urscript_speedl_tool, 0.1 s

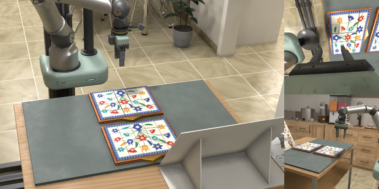R -54 891 1662, 0 100 -1, 30 -1 -95, 62. Base. Camera 1069, 2 54 84, 100 -5 0

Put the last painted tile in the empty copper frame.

speedl(in_tool([0.000, 0.000, 0.000, 0.00, 0.00, 0.00]), a=5)
rq_move(111)
set_base([0.000, 0.000, 0.00])
